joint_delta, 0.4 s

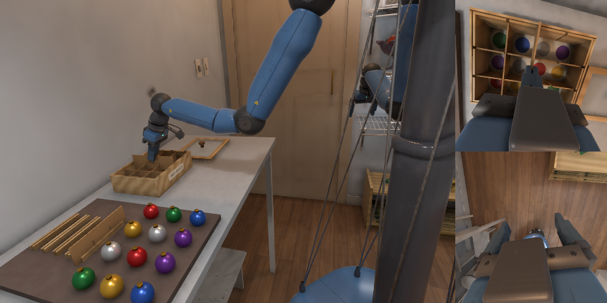R joints 33 -4 117 0 -93 0, 412 -432 81, 29 -19 -94, -54 -84 0, 94. L joints 40 23 82 -1 -83 3, 522 593 93, 29 26 -92, 68 -73 0, 2. Torso joints 781. Base. Camera -489 751 477, 84 -40 -37, -46 -88 -9

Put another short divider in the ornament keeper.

L500494455500551501498 B500500500
